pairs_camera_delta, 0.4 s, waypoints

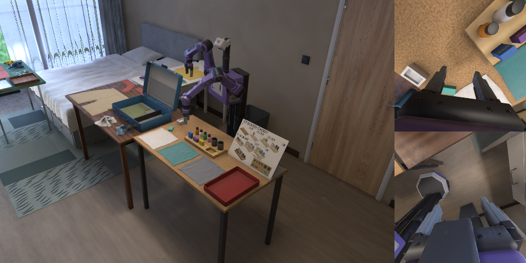R -82 -584 3130, -1 86 51, -44 -46 77, 94. L -90 -92 2626, 0 86 51, -22 50 -84, 62. Base. Camera 2207, 1 -86 -51

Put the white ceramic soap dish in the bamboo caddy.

R: position x=+0 y=+0 z=+0 | L: position x=-20 y=-29 z=+61 rotation rx=+0.2 ry=-17.6 rz=-10.1 grip=+3
